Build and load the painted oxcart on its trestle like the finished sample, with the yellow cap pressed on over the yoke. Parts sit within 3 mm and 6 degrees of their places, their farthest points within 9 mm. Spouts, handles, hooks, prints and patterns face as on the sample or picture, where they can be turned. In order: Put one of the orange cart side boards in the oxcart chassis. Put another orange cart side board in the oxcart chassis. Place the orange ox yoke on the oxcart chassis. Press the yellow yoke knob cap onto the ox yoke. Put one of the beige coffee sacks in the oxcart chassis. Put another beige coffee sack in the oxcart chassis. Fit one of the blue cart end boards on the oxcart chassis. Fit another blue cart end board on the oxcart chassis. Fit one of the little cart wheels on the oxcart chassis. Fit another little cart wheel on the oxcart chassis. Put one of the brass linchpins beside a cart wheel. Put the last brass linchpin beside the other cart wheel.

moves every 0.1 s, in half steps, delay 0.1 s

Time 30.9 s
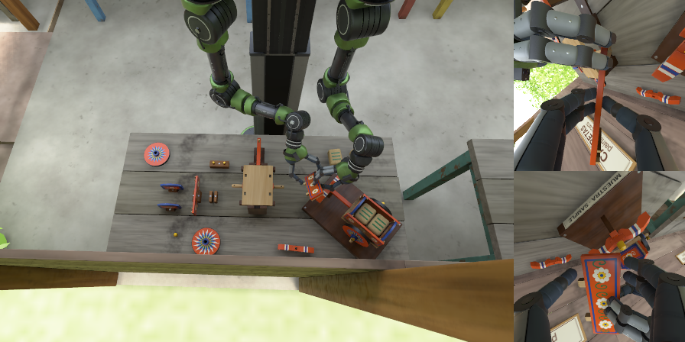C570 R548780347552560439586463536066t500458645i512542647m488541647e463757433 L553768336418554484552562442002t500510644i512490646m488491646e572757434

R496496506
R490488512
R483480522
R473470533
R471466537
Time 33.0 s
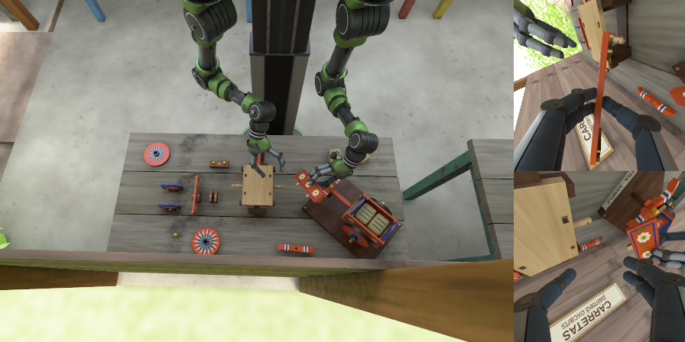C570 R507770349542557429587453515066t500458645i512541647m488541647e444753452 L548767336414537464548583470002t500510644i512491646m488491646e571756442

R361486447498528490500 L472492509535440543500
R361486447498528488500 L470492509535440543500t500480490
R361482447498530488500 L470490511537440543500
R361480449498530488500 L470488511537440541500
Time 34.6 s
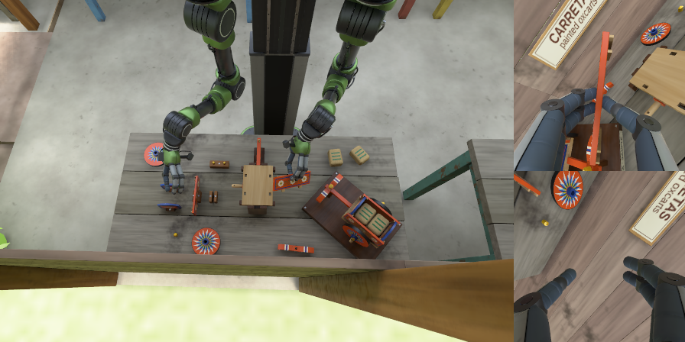C570 R415754328499541409563429468066t500458645i512541647m488541647e468756440 L528761341480550416443564552002t500510644i512491646m488491646e584753452

R365464547486542490500 L460498511551442529500
R367464555484542492500 L458504511551442529500
R374466567484544492500 L458510511553442527500
R378468575482544494500 L456518509555442525500
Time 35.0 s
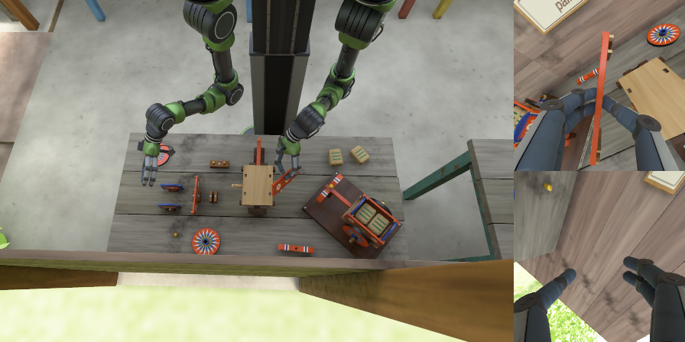C570 R393749335480534408551423461066t500458645i512541647m488541647e466757435 L522761342495570429419539544002t500510644i512491646m488491646e580756440

R386472587480546494500 L454528507555442525500
R392476597480546496500 L452538507555442523500
R401482604480548498500 L450550507555444521500
R407488612478548499500 L454560505550448519500
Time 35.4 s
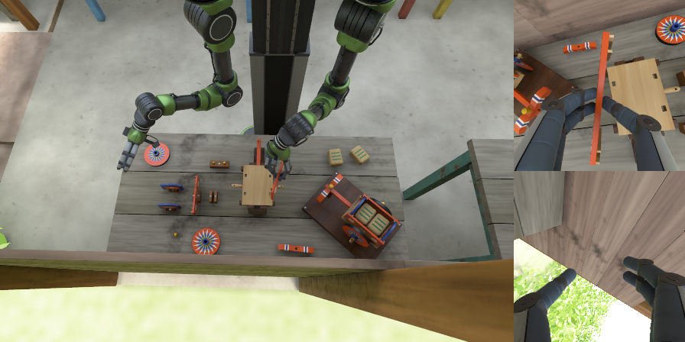C570 R374744348459525412538417458066t500458645i512541647m488541647e465757434 L515767343504588453404517523002t500510644i512491646m488491646e573757429

R417494618478548501500 L464562505540460515500
R427500618478548503500 L476556505526472509500
R446504601484540502500 L490538504
R464504577488530502500
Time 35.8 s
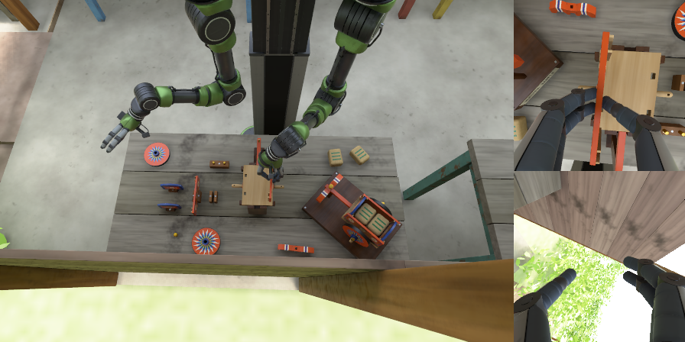C570 R359744367437515424527413460066t500458645i512541647m488541647e469757435 L509777344505596474400507504002t500510644i512491646m488491646e569757423

R479502547492518502500 Lt500481490m500518491
L502500502500500502500
hold
R500498504
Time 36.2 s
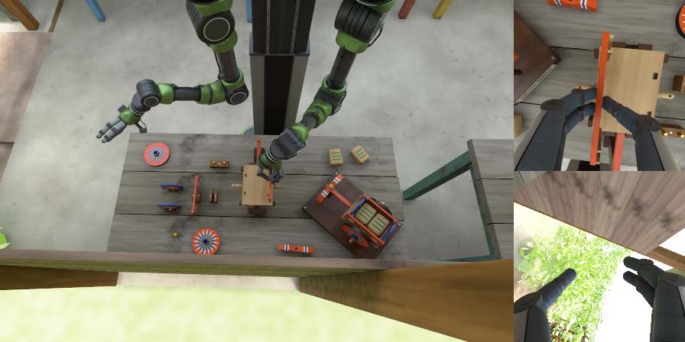C570 R355744374430512430524411461066t500458645i512541647m488541647e472756436 L509778344505597475400506503002t500510644i512491646m488491646e569757423

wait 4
R504496502
L504500502
hold
hold
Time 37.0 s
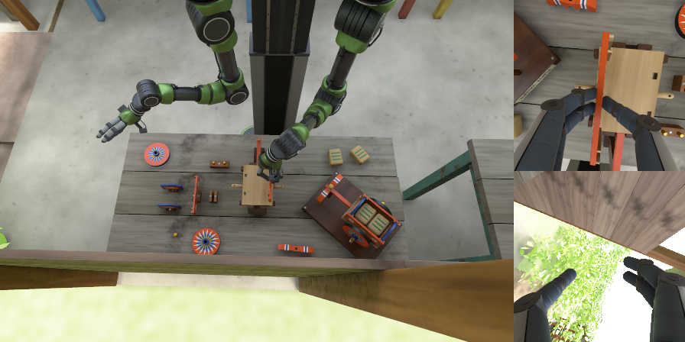C570 R356744374430512430524411461066t500458645i512541647m488541647e472756436 L509778344505597475400506503002t500510644i512491646m488491646e569757423

L502498502
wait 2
L500500500
L500504498500498498500t500481491i500519490
L498508498
L498510498
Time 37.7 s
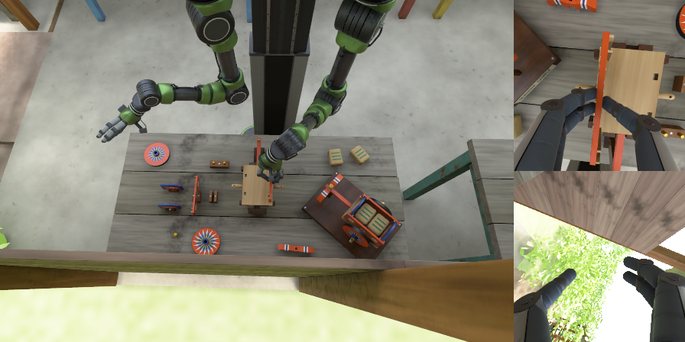C570 R356744374430512430524411461066t500458645i512541647m488541647e472756436 L509779344505597476400506503002t500510644i512491646m488491646e569757423

L498512498
L500512498
L502512500
L502510502
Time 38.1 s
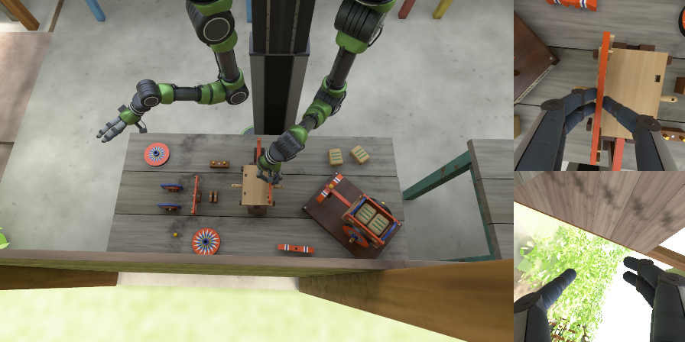C570 R356744374430512430524411461066t500458645i512541647m488541647e472756436 L508781343506597476400507502002t500510644i512491646m488491646e569756423

hold
hold
hold
L502506502
L502510502
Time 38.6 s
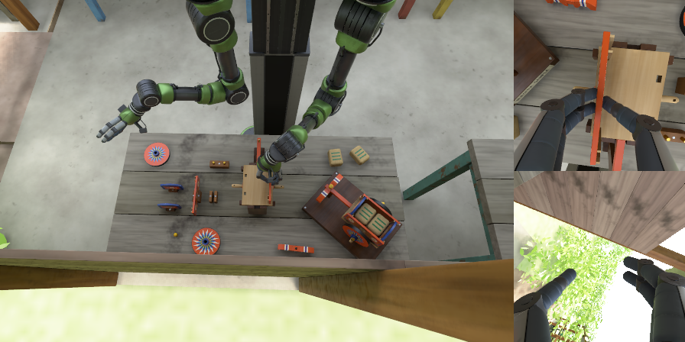C570 R356744374430512430524411461066t500458645i512541647m488541647e472756436 L508782343506597475400507502002t500510644i512491646m488491646e569757423

L502516502500500502500
L502520502
L502524502500498502500
L502524502
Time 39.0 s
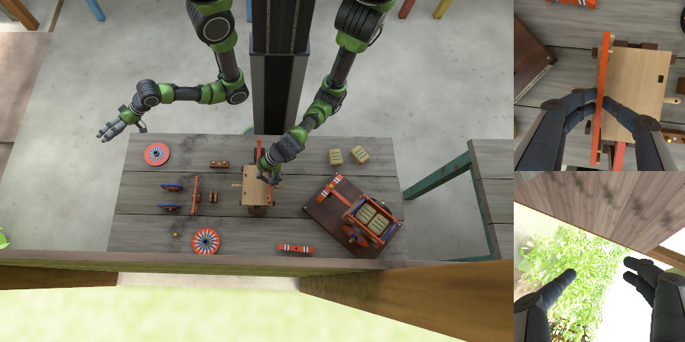C570 R356744374430512430524411461066t500458645i512541647m488541647e472756436 L508784343505597475400506502002t500510644i512491646m488491646e570757423

L504524502500500502500
L504526502
L502518502t500479489i500517493m500517493
L502510502
